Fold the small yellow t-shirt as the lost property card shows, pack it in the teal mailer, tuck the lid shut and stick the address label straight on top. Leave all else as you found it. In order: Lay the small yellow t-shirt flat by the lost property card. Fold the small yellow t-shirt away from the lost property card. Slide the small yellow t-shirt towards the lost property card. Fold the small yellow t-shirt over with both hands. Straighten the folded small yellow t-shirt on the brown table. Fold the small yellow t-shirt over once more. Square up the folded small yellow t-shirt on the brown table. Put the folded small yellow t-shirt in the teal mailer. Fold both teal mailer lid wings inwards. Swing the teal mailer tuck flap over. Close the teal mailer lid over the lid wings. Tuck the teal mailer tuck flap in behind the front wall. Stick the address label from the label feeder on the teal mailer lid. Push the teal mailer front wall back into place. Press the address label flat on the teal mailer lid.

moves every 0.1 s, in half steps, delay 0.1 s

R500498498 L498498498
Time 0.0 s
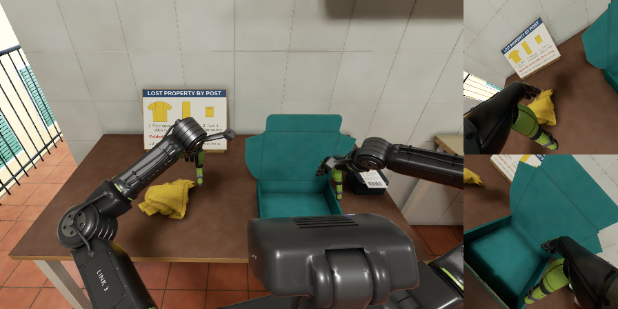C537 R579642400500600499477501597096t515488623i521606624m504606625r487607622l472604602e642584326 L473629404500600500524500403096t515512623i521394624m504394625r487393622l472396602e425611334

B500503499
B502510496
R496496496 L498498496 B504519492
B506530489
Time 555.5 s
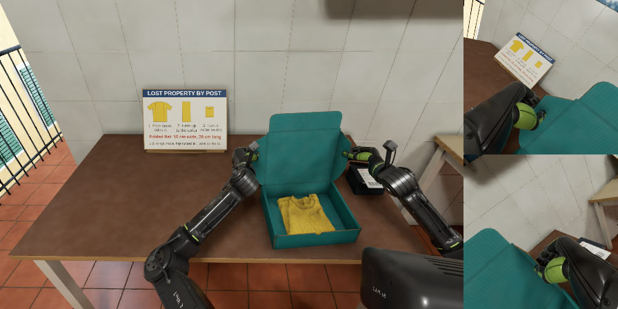C537 R602634431435534568573500569000t517543623i520557625m504556624r488554620l473554609e657660333 L522634431563534570574500433000t514456622i518444625m504443624r488442622l473443609e460652336

L512506499500492498500
R486508498498492500500 L514506498498492498500e513500509
L514506498498494498500l500502500
R484508498498492500500 L512506499498494498500
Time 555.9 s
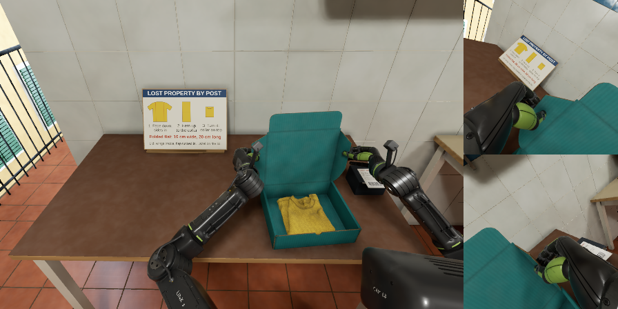C537 R602634431434534567571500570000t517543623i520557625m504556624r488554620l473554609e657660332 L522634431559534573578500437000t514456622i518444625m504443624r488441622l472443609e461652337

R484508498498492500500 L514506500500494498500
L514506500500494498500
R481508496t500525487i500484493 L514506500498496498500
R481504496498496502500t499523488
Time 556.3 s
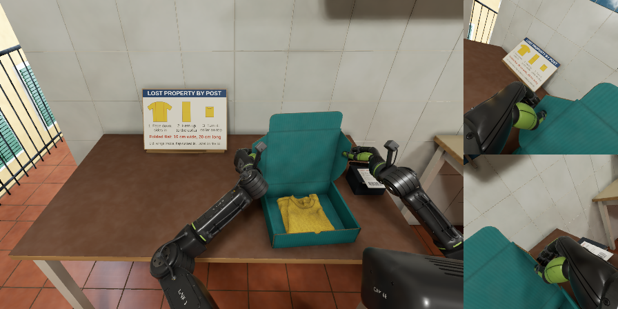C537 R602634431433535566570500571000t517543623i520558625m504557624r488554620l473554609e658660332 L522634431556534576581501441000t515457622i518444625m504443625r488441622l471443609e463652338

R481502496500498502500 L512502499500498498500t502480490l502503499
R481500496t499522489i500481492 L512500497
R483500494500498500500 L514500496500498496500t501480491l504503499
R481500496500500500500 L516500498502498496500
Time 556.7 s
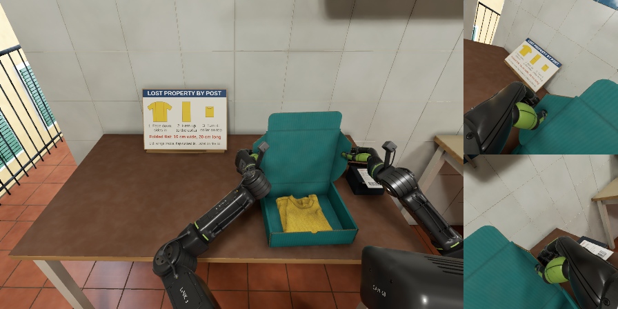C537 R601635431434534566571500571000t516544623i521559625m504558625r488554620l473554609e657661332 L523635431553535577582501443000t518456622i518444625m504443625r488443622l470444609e464652338

R481500496 L516500498502498498500t500480491r500505498l504501500
R481500496 L514500498500498498500
R483498496500498500500e498494504 L512500499
Re498494504 L510500499500500498500t499480490i502518491r500502499
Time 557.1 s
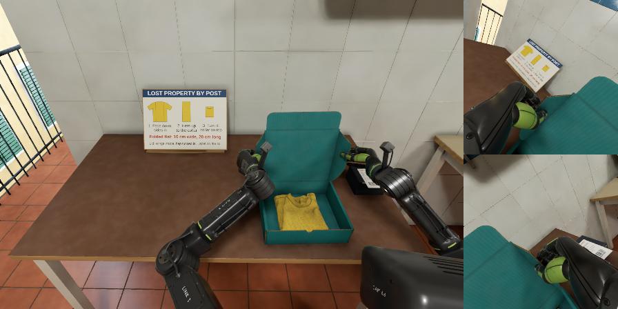C537 R600635430435534568572500569000t516544623i523559625m504557625r488554620l473554609e656661333 L524635431552534578584500445000t517456623i518444625m504444624r488445621l473446608e466653339

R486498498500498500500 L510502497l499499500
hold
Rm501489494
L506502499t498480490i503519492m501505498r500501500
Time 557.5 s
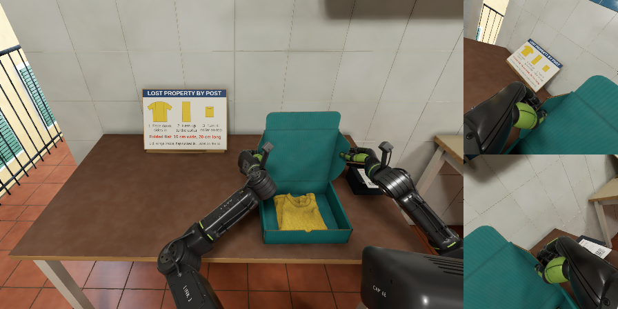C537 R599635430436535568573500568000t516544623i523559625m504557625r488554620l473554609e656660333 L525635431551534579584500446000t517456623i516444624m504444624r488446620l473445608e467653340

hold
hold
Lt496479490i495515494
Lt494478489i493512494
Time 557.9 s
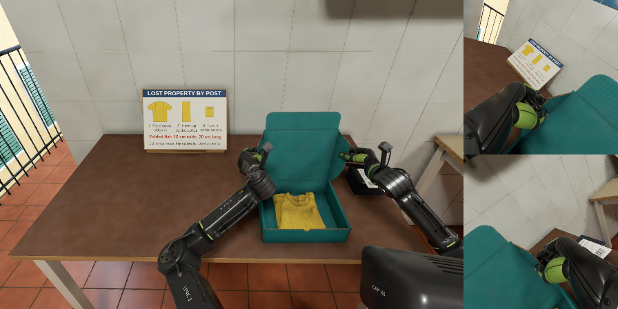C537 R599636431436535568573500568000t516544623i523558625m504557625r488554620l473554609e656660333 L525635431551534579584500446000t519457623i527445625m505445624r488446621l472445608e467653340

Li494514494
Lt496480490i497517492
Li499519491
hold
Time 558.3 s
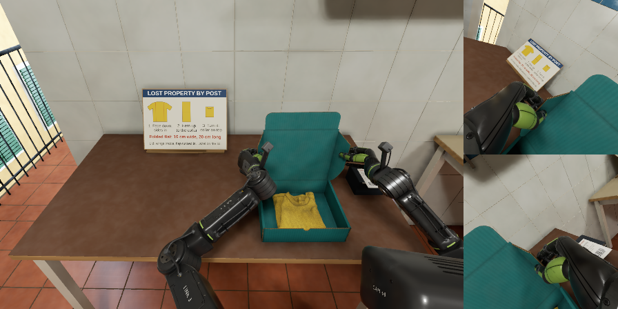C537 R599635430436535568573500569000t516544623i523558625m504557625r488554620l473554609e656660333 L525635431551534579584500446000t516456623i521443625m504444624r487445621l472445608e467653340

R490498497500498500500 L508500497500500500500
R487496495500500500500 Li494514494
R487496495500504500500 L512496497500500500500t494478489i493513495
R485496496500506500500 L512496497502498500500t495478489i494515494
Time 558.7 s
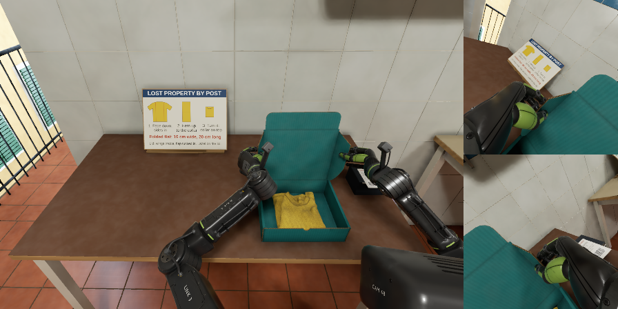C537 R599635430436535569574500568000t516544623i523558625m504557625r488554620l473554609e655661333 L525635431550534579585499447000t518457623i526445624m505445624r487446621l472445608e467653340

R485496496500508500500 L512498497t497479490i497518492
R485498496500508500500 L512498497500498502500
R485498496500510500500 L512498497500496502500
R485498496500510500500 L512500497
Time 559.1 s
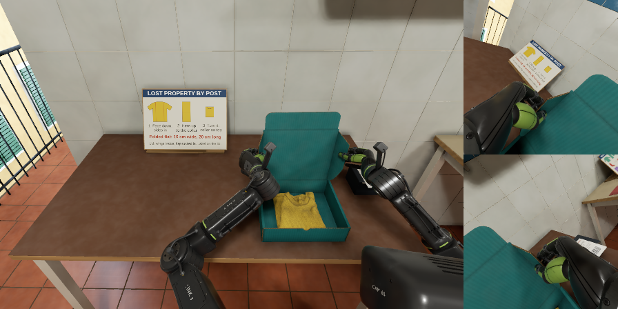C537 R598635430442535573578500562000t516544623i523558625m504557625r488555620l473554609e653661335 L525635431548534581586500449000t516456623i521443625m504444624r487445621l472445608e469653341

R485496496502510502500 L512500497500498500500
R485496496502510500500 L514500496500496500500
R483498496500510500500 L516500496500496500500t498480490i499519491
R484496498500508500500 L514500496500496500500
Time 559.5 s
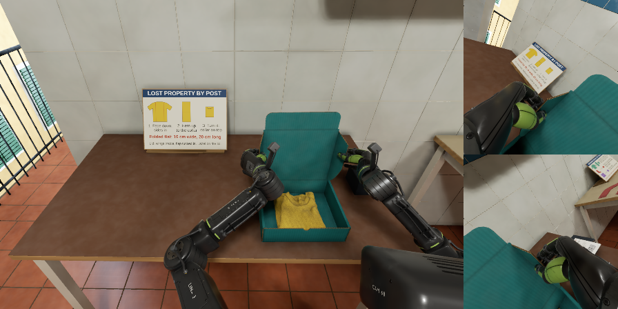C537 R597635430449534579584500554000t516544623i523558625m504557625r488555620l473554609e649662337 L526635431544534583588500453000t515456623i521443625m504444624r487445621l472445608e471653342

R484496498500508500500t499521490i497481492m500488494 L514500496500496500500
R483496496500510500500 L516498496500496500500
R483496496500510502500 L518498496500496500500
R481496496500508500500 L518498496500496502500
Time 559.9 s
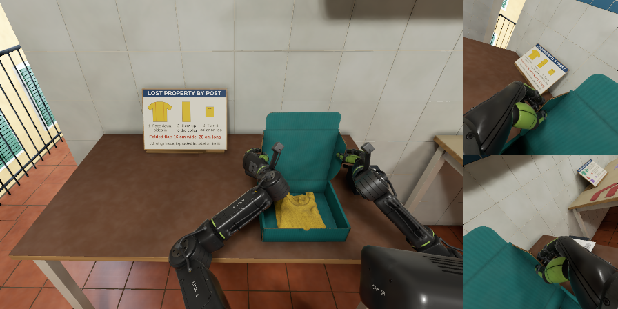C537 R596635430456535583588500547000t515544623i522558625m503557625r488555620l473554609e644662339 L527635431540534585590500457000t517457623i524444625m505444624r487446621l472445608e474653343

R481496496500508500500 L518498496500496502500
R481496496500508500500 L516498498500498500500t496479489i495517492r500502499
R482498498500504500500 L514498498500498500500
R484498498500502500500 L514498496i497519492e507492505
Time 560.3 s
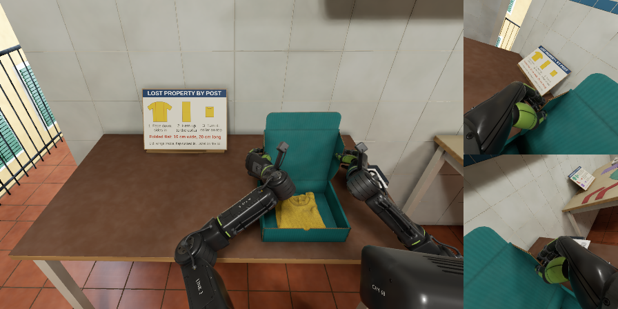C537 R595635430464534586592500539000t515544623i522558625m503557625r488554620l473554609e640662341 L528635431536534587592500462000t517457623i523443625m504444624r488446621l472445608e477653345

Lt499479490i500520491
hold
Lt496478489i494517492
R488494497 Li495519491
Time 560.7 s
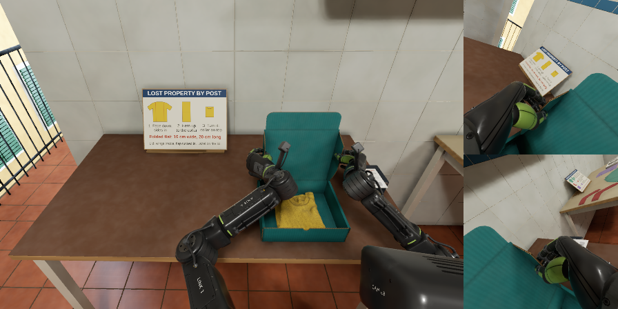C537 R595635430466535587593500536000t515544623i522558625m503557625r488554620l473554609e639662342 L529635431534534588593500464000t517457623i525443625m505444624r487447620l472445608e478652345

Ri498482493 Lt496479490i496518492m500505498r501500500
R488496497t500516493i498485494m502489494r500501501 L512498497t496483492i498516493m500504498
R488496497t499511495i498488495m502491495 L514500496t497486494i499514495m500504499
R486496498502498502500t500505498i500494498m501496498 L516500496500502500500t498494498i499507498m500502500
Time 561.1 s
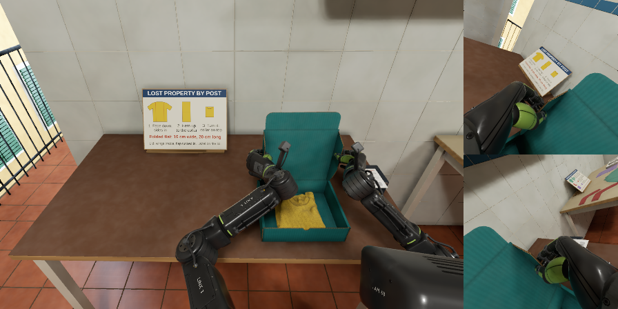C537 R595635430466535587593500536000t515544623i521558625m503557625r488555620l473554609e638662342 L529635431534534588593500464000t515457623i522443625m504444624r488446620l472445608e478652345

R483496496t500499500i501500500m499500500r500500499l500501500 L516500496t500501500i499500500m500499500r499500500
R481496496500498500500t500498500i501503500m499502500r500502499l500503500 L516502496t500502500i500498500m500498500r499498500l500497500
R483496496500500500500t500500499i501499500m499500500r500499499l500501500e493492507 L516502496t500499499i500502499m500501499r499500500l500499500
R486496498t500498500i501500499m500501499r500502500l500503500 L514502496t500501500i500501499m500500499r500498500l500498500
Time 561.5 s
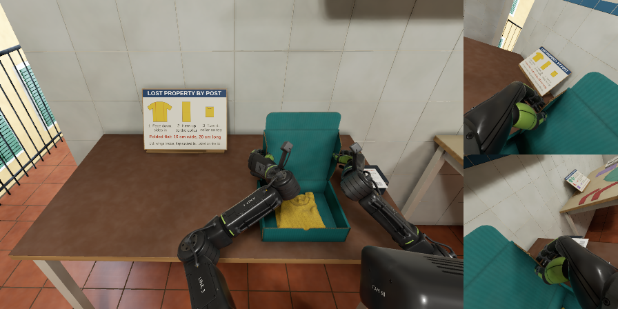C537 R593635429466534588593500536004t515542623i521562626m503560625r488555620l473555609e637662342 L530635430534534588593500464004t515459623i521439626m504441625r487446620l472444608e479652346

R488496497500500500500t500497500i501499499m500501499r500502500l500503500 L512500497t500502500i500501499m500499499r500498500l500498500
R487496495500500500500t500490501i500502499m501504499r500506501l500509500 L513500494t500510501i499497499m500495499r500492501l499492501
R487496495t500492501l500507500 L513500494500500502500t500509501i499499499m500497500r500494501l500493501
R488496497502500500500t500492501i499501499m501503500r500506501l500507500 L512500497t500509501i499498499m501495500r500493501l500493500
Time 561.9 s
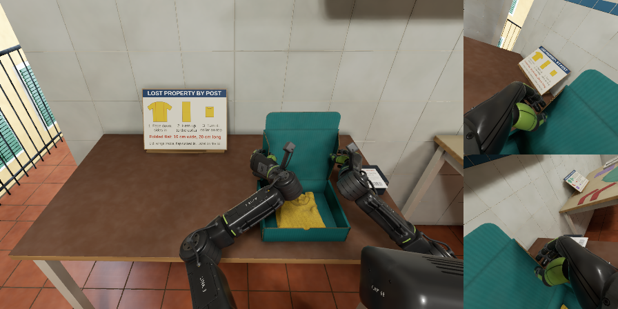C537 R591635429467534588594500535012t515538623i522566626m502563625r488558620l472560609e636661343 L532635430535534588593500463010t515461623i521435626m504437625r487442621l472441609e480652346

R490496497t500495501m502502500l500504500 L510500497i500500499m501497500l501496500
R488496497i499498499r500503501 L512500497r500497500
R488496497t500497500i499496499m502499499r500502501 L512500497t500500501i500499499m500498500r500499500
R487496495i499493499m501497499 L512500497t500494499i500504500m500502500r500501500l500501500
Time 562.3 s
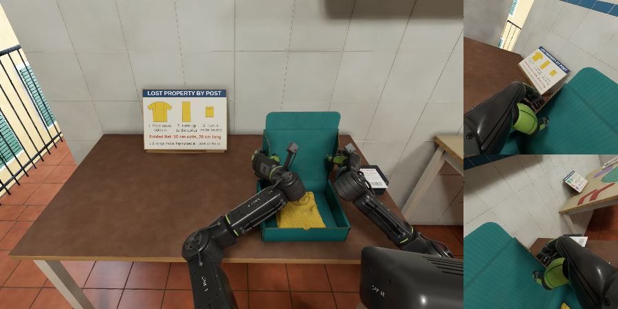C537 R590635429468534589594500534025t515530624i521571626m504569626r488564621l472567610e634661343 L534635430534534588593501464025t515470624i521429625m505431625r487436622l472434609e482652347

R487496495t500501500i500497499m500500499 L512500497t501492498
R488496497t501507498i500496499m499498499r500499500l500499500 L512500497
R488496497t501509498 L512498497
R488496497 L510498497t499500500r500499500
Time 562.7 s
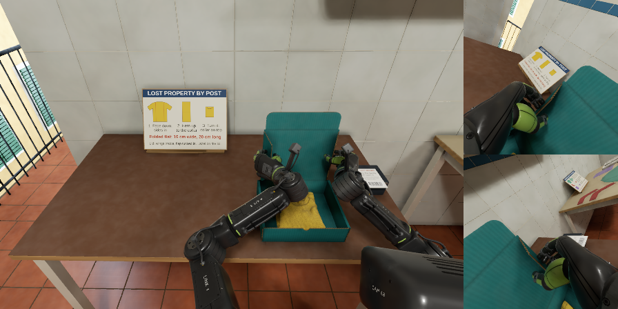C537 R588635429468534589594500534025t515530624i520571625m505569625r488565622l472567610e633661344 L535635429534534588593501464019t516463623i521428626m505431626r487436622l472434609e483652347

R490496497t500503500m500498500 L510498497t499505501r500498500l500498500
R490498497 L510498497t499509502r500497500l500497500
L510498497t500509502i500506500m499503500
R494498497t499491502i501496500m500498500r500502500l500502500 Lt500506501i500507499
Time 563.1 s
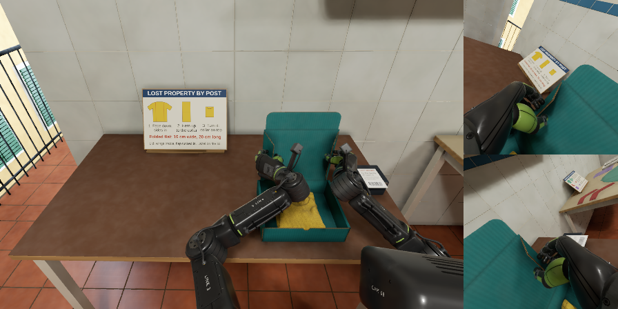C537 R587635429468534589594500534018t516537623i520572625m504568625r488564622l472566610e632661344 L536635429534534588593501464020t515465623i521428626m505431626r487435622l472433609e484652347

Ri501494500m500498500 L506498497i500507499m499503500
Ri500493500m500497500 Li499508498
Ri500492499
Ri500492499 Li499508498m501501499
